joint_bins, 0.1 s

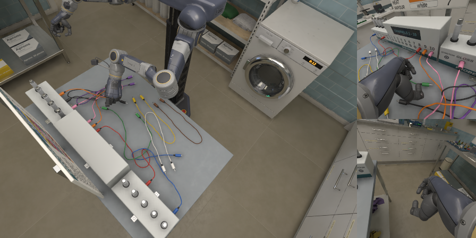R joints 100 57 -76 114 56 -71 47, 441 -399 130, 24 35 -91, 82 -57 0, 10, tips 17 29 106, 18 65 108, 6 44 74, -10 40 66, -21 39 60. L joints 20 84 -104 101 40 -94 150, 519 70 79, 34 -24 -91, -58 -82 0, 18, tips 17 -23 106, 17 -68 108, 6 -44 74, -10 -40 66, -21 -39 59. Torso joints 580. Base. Camera 739 669 982, -40 -26 -88, -68 72 10

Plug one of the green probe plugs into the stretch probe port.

127 129 130 128 129 127 129 27 128 128 128 128 128 128 128 128 128 128 128 128 128 128 128 136 132 127 133 127 140 116 39 128 129 129 127 126 129 128 128 130 127 128 128 128 128 128 126 128 128 128
